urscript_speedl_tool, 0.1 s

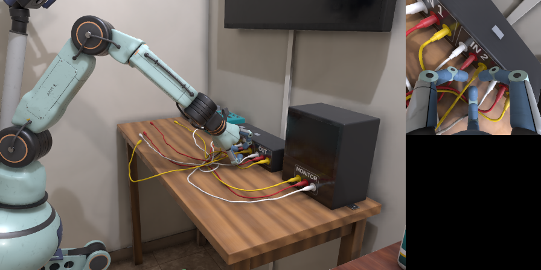R 132 400 1038, 55 69 47, 69 -5 -72, 24, tips 0 -19 132, 17 9 133, -20 11 132. Base. Camera 436, 0 31 95, 100 -1 0

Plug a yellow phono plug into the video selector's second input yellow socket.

speedl(in_tool([-0.001, -0.017, -0.084, 0.00, 0.00, 0.00]), a=5)
rq_move(210)
set_thumb([0.000, 0.000, 0.000])
set_index([0.000, 0.000, 0.000])
set_middle([0.014, -0.004, 0.005])
set_base([0.000, 0.000, 0.00])
